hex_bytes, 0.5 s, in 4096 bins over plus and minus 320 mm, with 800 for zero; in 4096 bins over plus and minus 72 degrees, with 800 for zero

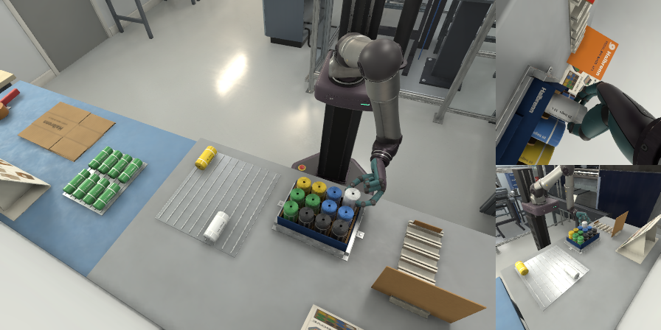R 250 842 520, -90 24 -36, 37 1 -93, 41, tips 16 19 124, 24 75 125, 7 75 125, -10 43 56, -22 41 51. Base. Camera 955, -8 78 62, 99 11 0

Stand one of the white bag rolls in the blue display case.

856800814800800800B93800800800800800800800800800800800800800800800800800800
